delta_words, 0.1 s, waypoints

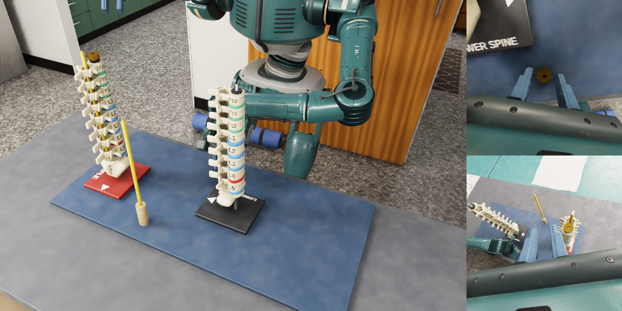R -258 243 833, 3 69 -72, -100 -1 -5, 21. L -26 667 797, 0 100 0, -67 0 74, 40. Base. Camera 701, 0 61 79, 100 0 0

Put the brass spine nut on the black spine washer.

R left 1 up 1 L right 1 down 8 tipnear 1 B500500500
